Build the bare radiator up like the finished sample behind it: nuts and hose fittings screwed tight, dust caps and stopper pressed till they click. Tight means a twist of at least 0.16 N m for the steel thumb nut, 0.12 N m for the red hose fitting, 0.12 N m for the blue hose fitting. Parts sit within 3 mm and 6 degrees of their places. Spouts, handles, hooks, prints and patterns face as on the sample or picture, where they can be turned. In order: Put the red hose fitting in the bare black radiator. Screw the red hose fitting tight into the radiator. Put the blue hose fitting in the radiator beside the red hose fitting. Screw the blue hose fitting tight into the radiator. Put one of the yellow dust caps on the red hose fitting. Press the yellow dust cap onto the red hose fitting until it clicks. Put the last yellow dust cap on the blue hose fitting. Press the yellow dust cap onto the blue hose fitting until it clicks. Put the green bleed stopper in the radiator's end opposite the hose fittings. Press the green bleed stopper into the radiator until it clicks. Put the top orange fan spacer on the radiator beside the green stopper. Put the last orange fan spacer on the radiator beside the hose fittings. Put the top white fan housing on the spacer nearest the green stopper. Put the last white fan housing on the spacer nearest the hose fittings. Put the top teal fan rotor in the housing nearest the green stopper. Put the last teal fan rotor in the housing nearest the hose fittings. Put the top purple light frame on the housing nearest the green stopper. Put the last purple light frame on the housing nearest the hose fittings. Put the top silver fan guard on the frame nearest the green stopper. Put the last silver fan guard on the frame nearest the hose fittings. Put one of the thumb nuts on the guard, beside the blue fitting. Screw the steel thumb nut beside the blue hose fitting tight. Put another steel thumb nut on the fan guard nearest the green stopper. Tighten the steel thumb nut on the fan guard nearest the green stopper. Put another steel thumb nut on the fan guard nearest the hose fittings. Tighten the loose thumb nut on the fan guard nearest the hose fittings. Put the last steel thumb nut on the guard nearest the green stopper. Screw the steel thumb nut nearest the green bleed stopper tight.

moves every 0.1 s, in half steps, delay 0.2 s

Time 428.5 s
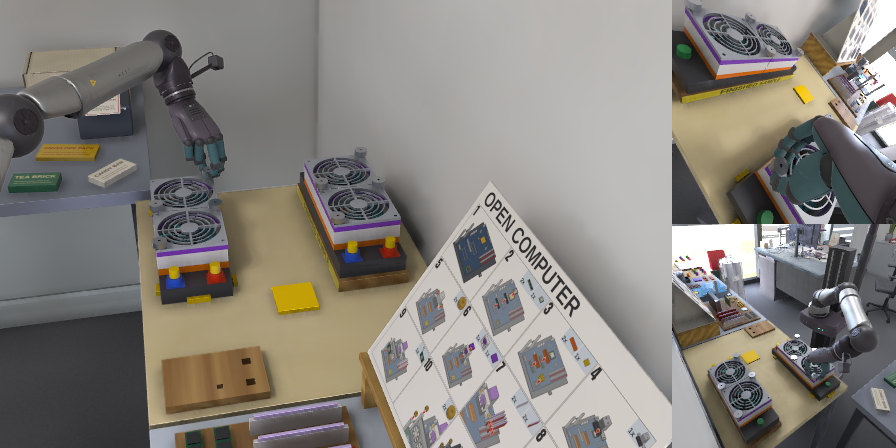C533 R445686587500600500565500424019t515529625i524563625m506562625r490543556l478542551e379638530

R498498497500394500500t500492499i500508500m500508500r500500503l500499502
R498498497500376500500t500494500r500499504l501498506
R496498498500366500500t500497500m500504500r500498507l500499504
R496498498502362499500r500500504
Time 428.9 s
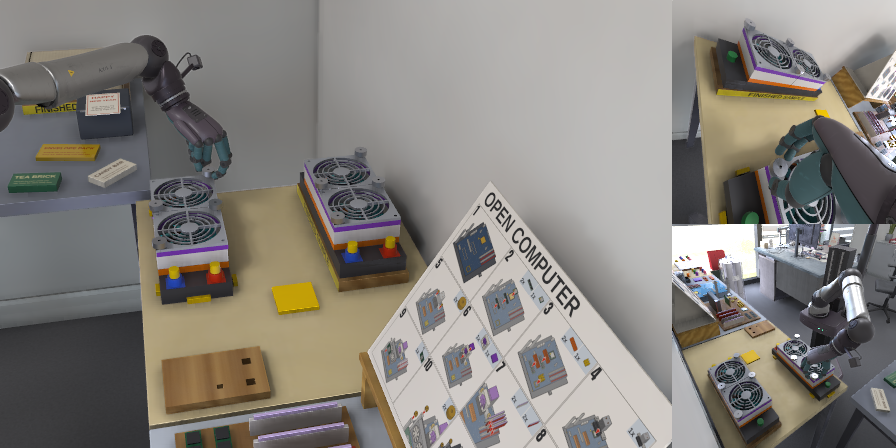C533 R445686586499600500591501459032t515523624i524570625m506569625r490542557l478541552e371626523

R496498498502362499500r500501503l500500502
R496498498502368499500r500500502
R496498498502374499500r500500502
R499496498503378498500l501500502
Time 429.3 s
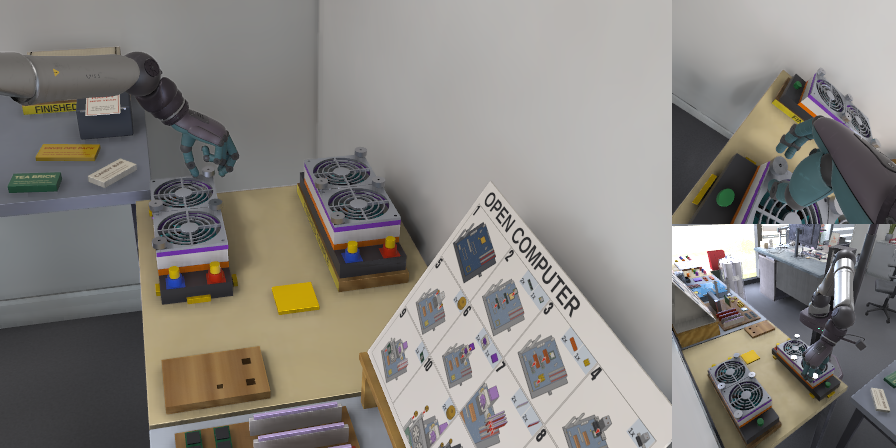C533 R445686586498600499594502533036t514521624i524572625m506572625r490542563l478540557e371610506

R499496498504380499500r500500501
R500494497503378500500r500499501
R500492497503372500500l500499501
R502492499504368502500r500499501
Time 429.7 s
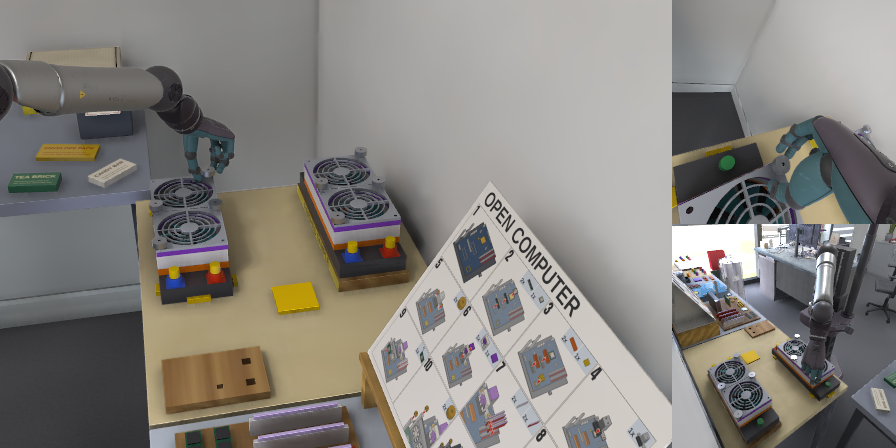C533 R445686586500600498551502586036t514521624i524572625m506572625r490541565l479540559e385607492

R502492499505364503500
R503492498505362503500
R503494498504362505500
R503496495502370503500
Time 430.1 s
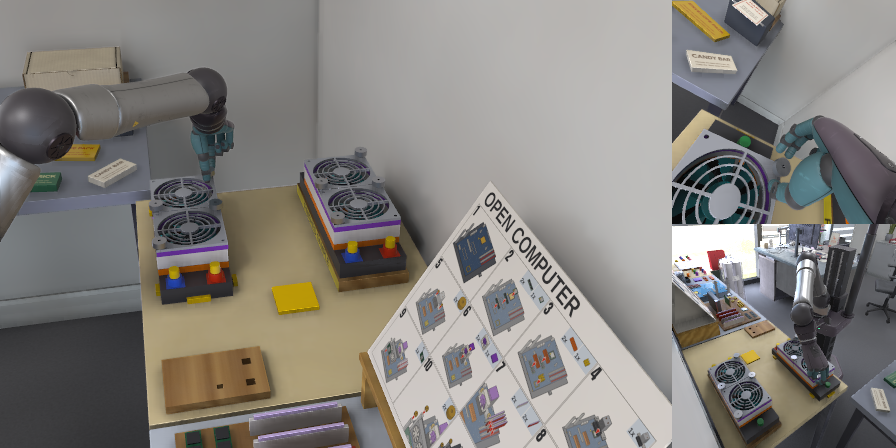C533 R444686587501600498480502598036t514521624i524572625m506572625r490540566l478539560e407615486

R501498494502390503500
R501500492500418503500
R499500493500452503500
hold
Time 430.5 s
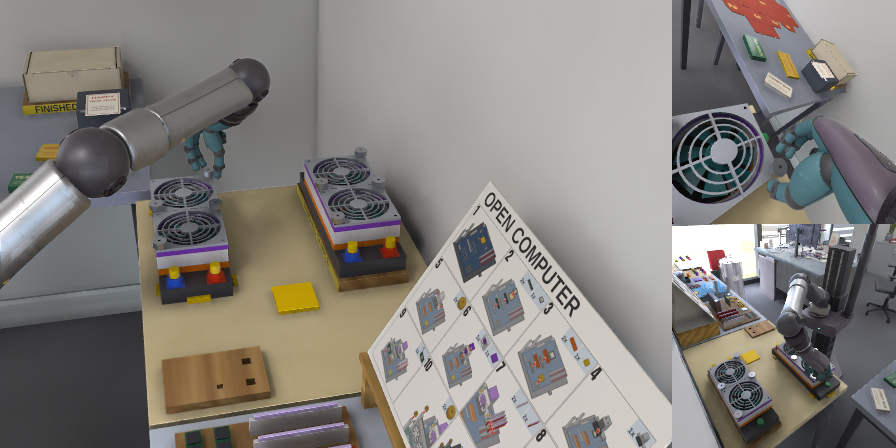C533 R445685587501600501422501563036t514521624i524572625m506572625r490540566l478539560e420635497

hold
hold
hold
Rt501505500i500495500m500496500
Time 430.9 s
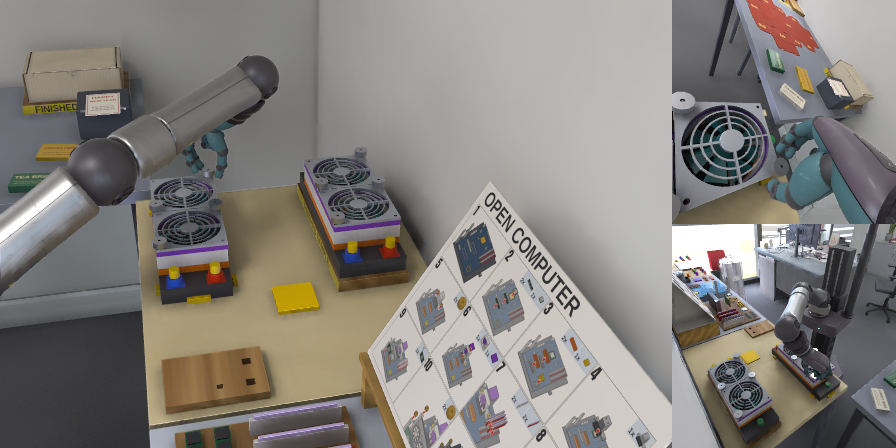C533 R445685586500600500414500550036t514521624i524572625m506572625r490540566l478539560e420642504

R500498497500502500500t501512500i500488500m500489500
R500498497500506500500t500512500i500488500m500489500
R499498498500512500500t500510500i500494500m500489500
R498498497500530500500t500500499m500499500
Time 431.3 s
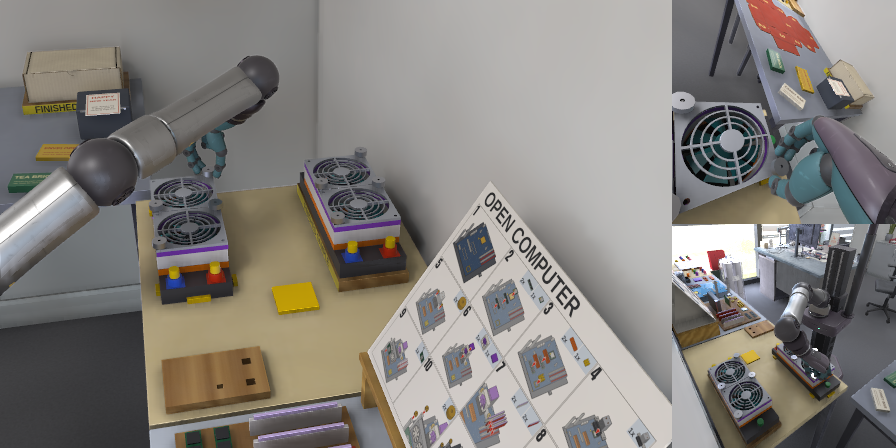C533 R445686587500600500414500551021t515528625i524564626m506565625r490540566l478539560e420643504

R499498496500552500500t500505498i499497499m500499499r500500499l501500499
R499498496500584500500t501510496i499495498m500497497r500500497l501500497
R499498496500608500500t502513496i499495498m499495497
R498498497500626500500t502511497r500500497
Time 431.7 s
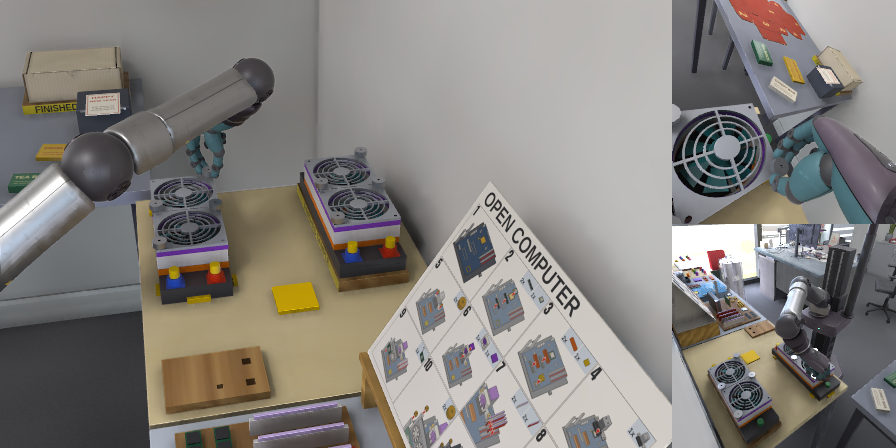C533 R445686587500600499425500566018t515529624i524562626m507564626r490540565l479539559e420638499

R498498497502632499500t501509498r500500497l501501497
R499498496502634499500t501510497
R499498496502632499500r500500497
R499498496502628499500r500501497l500500498
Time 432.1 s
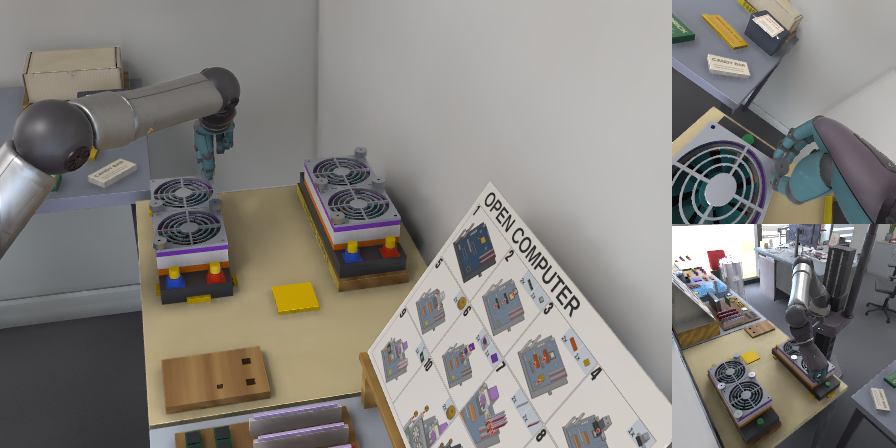C533 R445686587500600498484502599017t514530624i524561625m506563625r490540561l479539556e411619486

R500496497502622499500t503509498i499494499l500500498
R500496497500620497500
R500496497500620497500i499493498r500501498l500501498
R499496498500624497500
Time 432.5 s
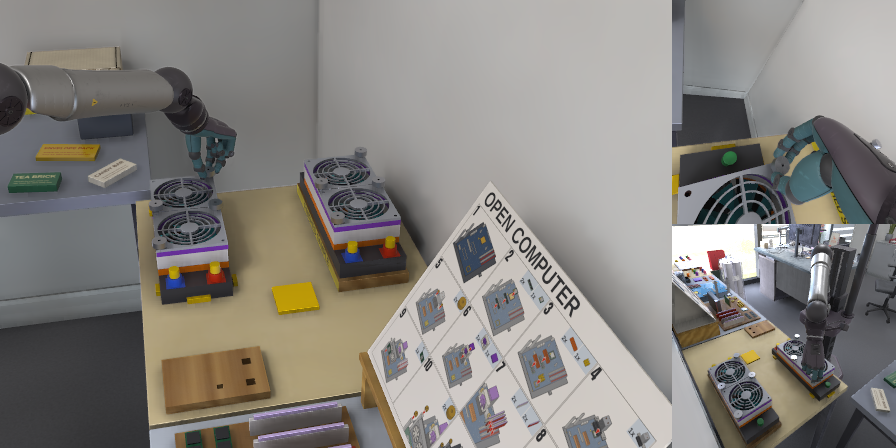C533 R445686586498600499553502585016t515532624i524562626m506564625r490541558l479540553e391607489

R499496498499628496500
R499496498499632496500t500509498i498493498r500501499l500501499
R499494498496634495500
R498494497498634497500
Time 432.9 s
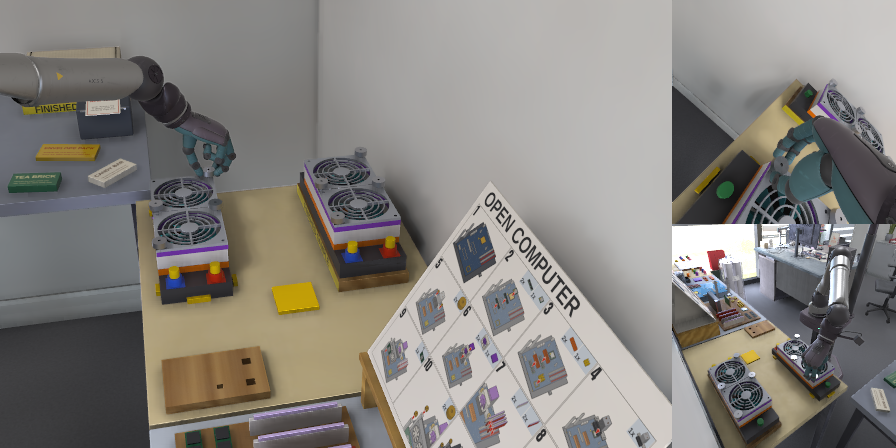C533 R445686587498600501595502531016t516531624i525562626m505562624r490542557l478541551e374608502

R498496497498634497500t500510497m501497499r499501499
R498496497499624498500
R498496497499606498500
R498496497499576498500
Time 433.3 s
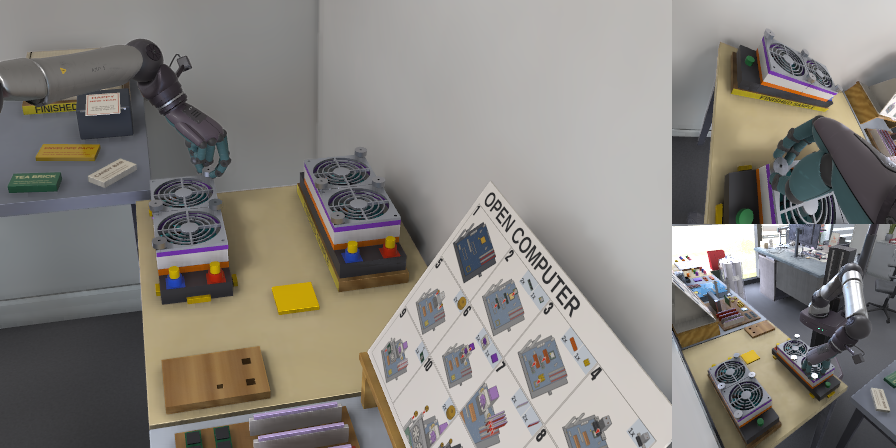C533 R445686587499600501590501457017t516530624i524561625m506562624r490543556l478542551e370621520

R496496495500544500500
hold
hold
hold
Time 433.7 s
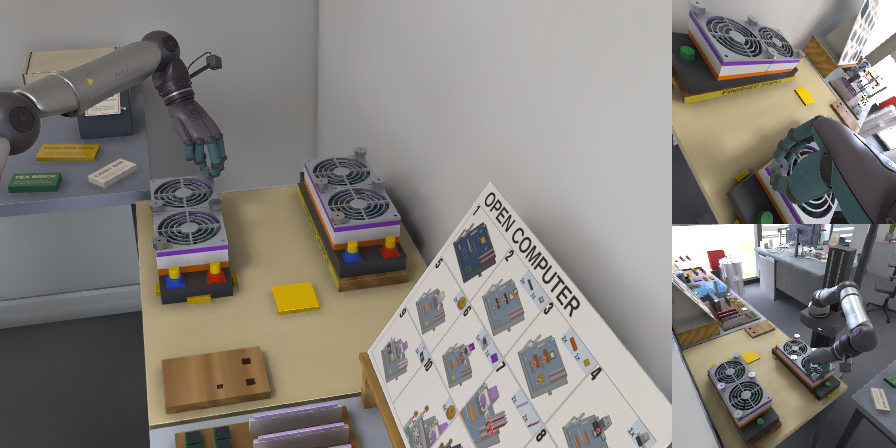C533 R445686587501600500565500424017t515530624i524561626m506562624r490543556l478542551e377636530

hold
R499498498t500506499i499497499m500499500
R499498498498494501500t499500500i500499500m500499500
R499498498498478501500t500498500i500502500m500502500
R499498498500456500500t500496500i500504500m500504500
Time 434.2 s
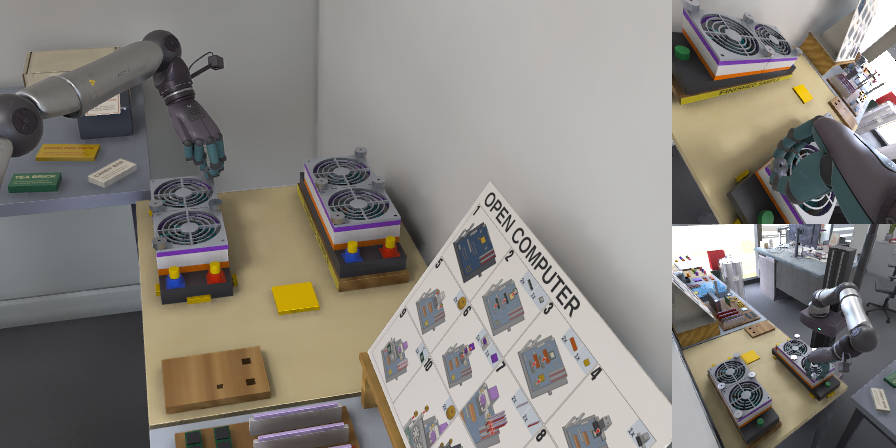C533 R445686587501600500564500423017t516530624i524562626m506562624r490543556l478542551e378638530

R499498498501422502500t500491500i500511500m500510500r500499502l500499501
R499498498500394500500m500510500r501497503l501497503
R499498498500374500500t500496500i500506500m500506501r500498506l501498505
R498500497502364499500r500499504
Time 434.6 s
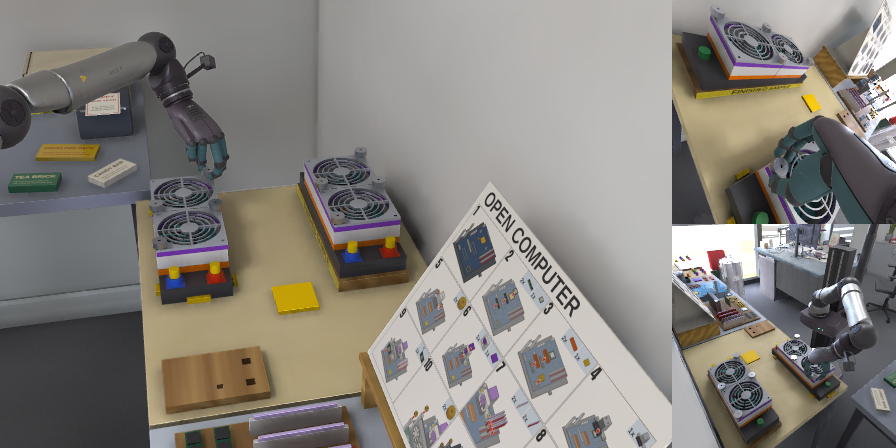C533 R445686587500600500578500437026t516525625i524567626m506567625r490543556l478541551e374631527

R496500498502362499500
R496498498502362499500m500499500r500500502l500501503
R496496498502368499500r500500502
R499496498502372499500r500500502
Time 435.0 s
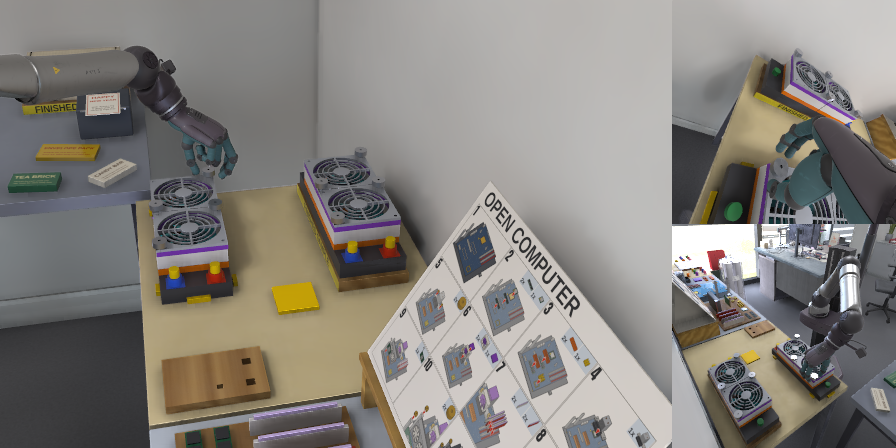C533 R445686587499600500600501505037t515521625i524573626m506573626r490541561l479539556e369613511

R499496498502378499500t499500500r500500502l500500501
R500494497504380499500r500500502
R502494499503378500500r500500502l500499501
R502494499504372502500r500500502
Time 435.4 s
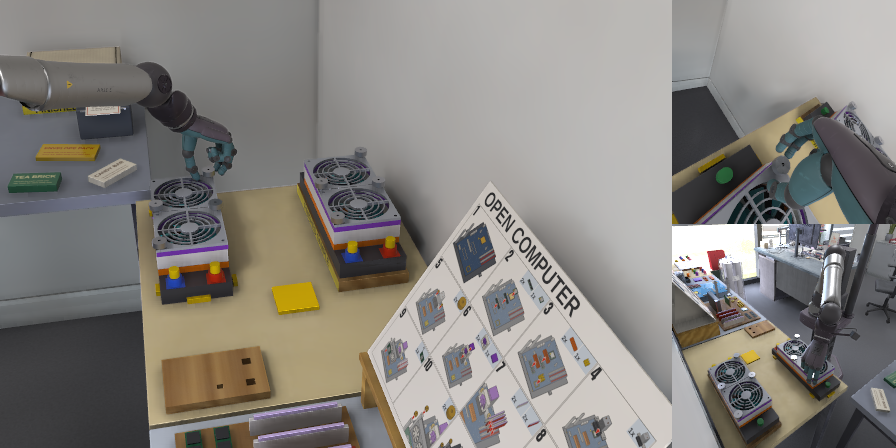C533 R445687587499600498571502570036t516521625i524573626m506572626r490540564l478540558e381607496

R503492500504366502500l501500501
R503492498507362502500l501500501
R503492498507362502500
R503492495505362503500
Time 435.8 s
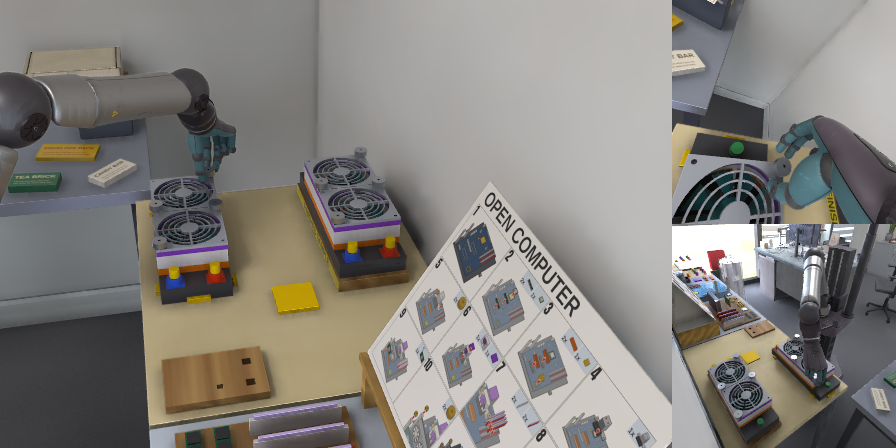C533 R444687587500600497509503600036t515521624i524573626m506572626r490540566l478539559e402612487

R503496495502372503500
R503498495501390502500
R501500494500418503500
R499500493500452503500
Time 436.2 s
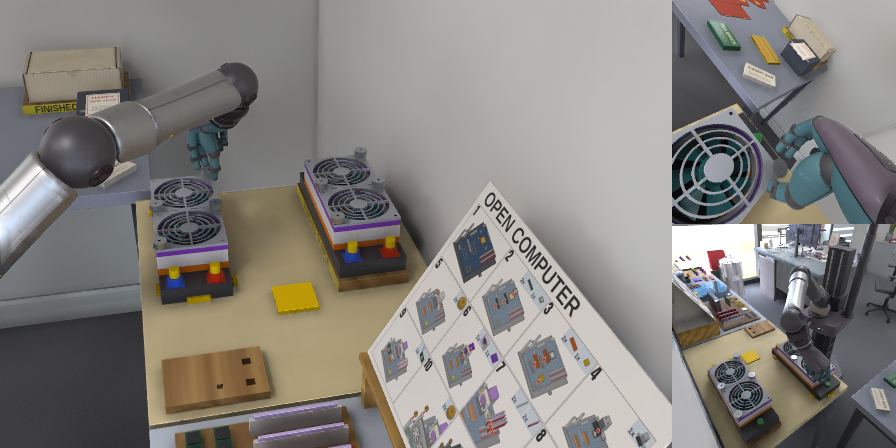C533 R445686587501600499445501583036t515521624i524573626m506572626r490540566l479539560e418630493

hold
hold
R499498496500498500500
hold
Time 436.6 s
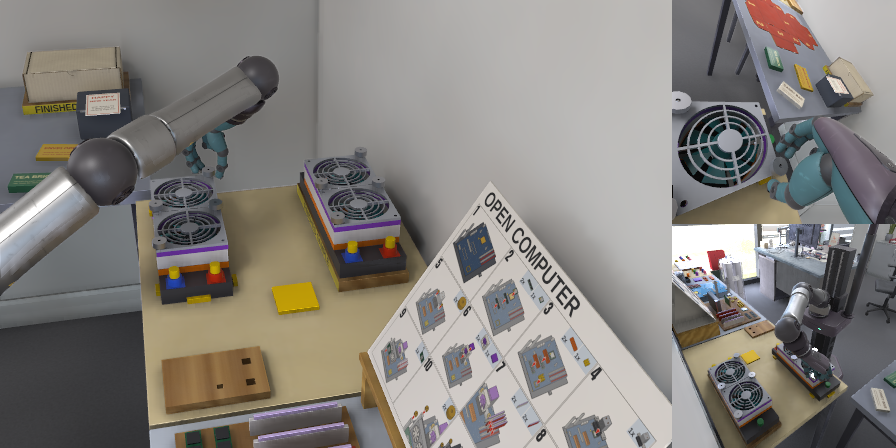C533 R445686587500600500414500552036t515521624i524573626m506572626r490540566l479539560e420643505

hold
Rt500505500i499494500m500495500
R499498498500502500500t500512500i499486500m500487500
R499498498500506500500t500512500i500486500
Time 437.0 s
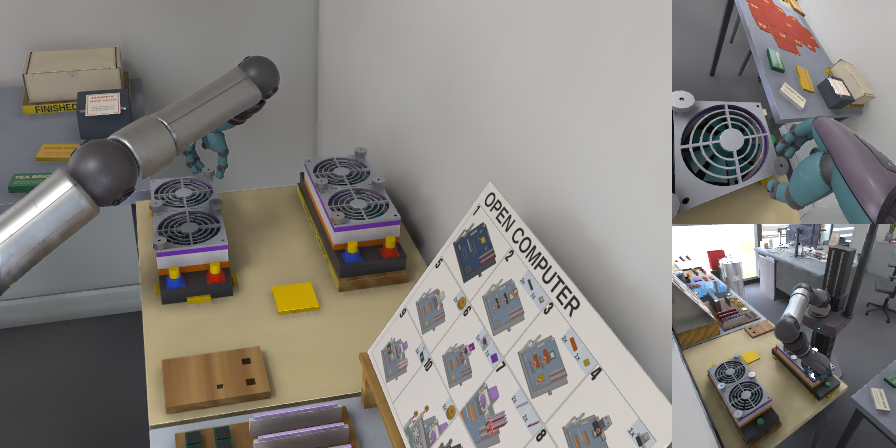C533 R445686587500600500414500550036t515521624i524572626m506572626r490540566l479539560e420643505

R499498498500512500500t500510500i500493500m500494500
R498498497502530499500t500502499i500497499
R499498496502552499500t501506498i499495498m500497498r500500499l500500499
R499498496502584499500t502511496i499493497m500494497r500500497l500500497
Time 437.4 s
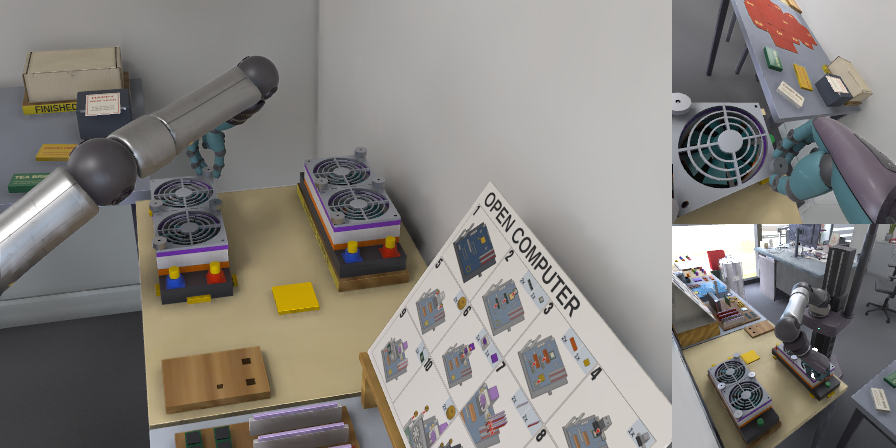C533 R445686587500600499416500554019t515529626i524562627m507562626r490540566l479539560e420643504

R500498497501608502500i499494498l501500497
R499496496503626500500t502512497r500500497
R499496496502632499500t502513497r500500497l501501497
R499498496502634499500
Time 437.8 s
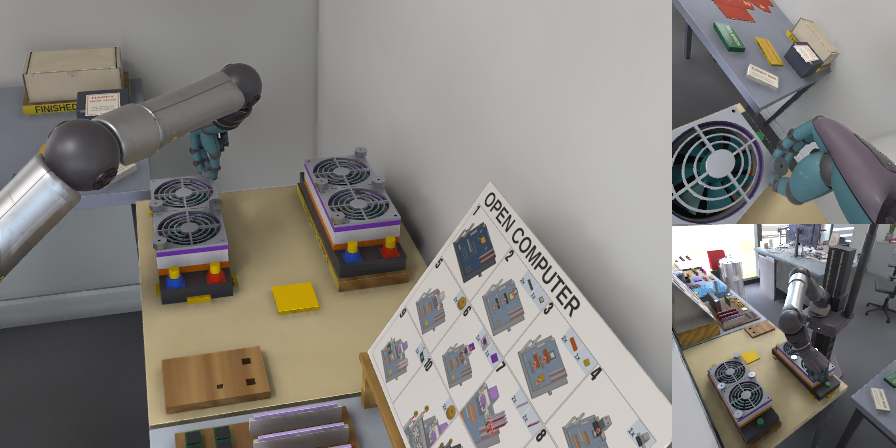C533 R445686587500600499449501586017t515529624i524560626m507562625r490540564l479539557e418629492

R498498497502632499500i498494498m499494498r500500497
R498498497502628499500r500500497l500500498
R498498497502622499500
R499496498502620499500t503511497r500501497l500500498
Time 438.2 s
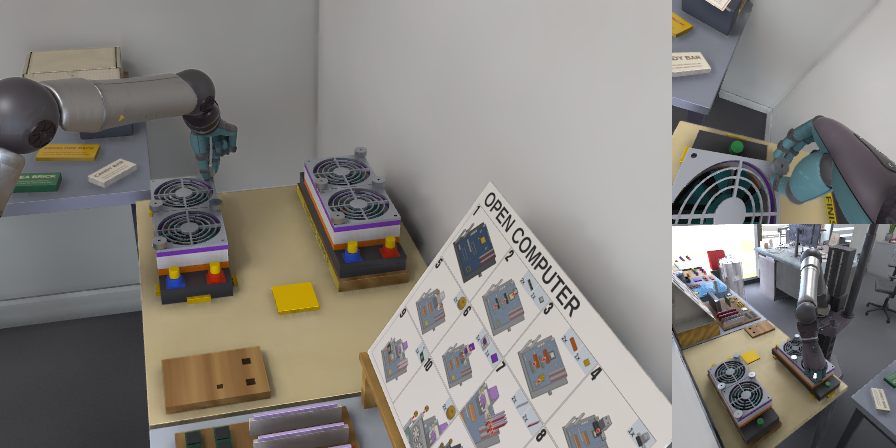C533 R445686587499600499522502598017t514530624i524561626m506562626r490540560l479540554e402612486

R499496498500620497500
R499496498500624497500
R499496498499628496500i499493498r500501499l500501499
R499496498499632496500
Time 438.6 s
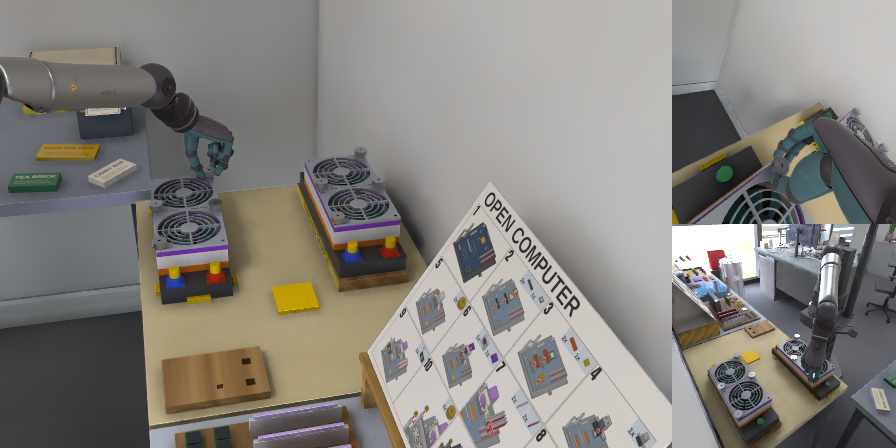C533 R445686587498600500578502562017t515530624i524561626m506562626r490541557l479540552e381606496

R499494498496634495500
R497494500498634497500r499501499l500501499
R497496500498634497500
R496496498499624498500
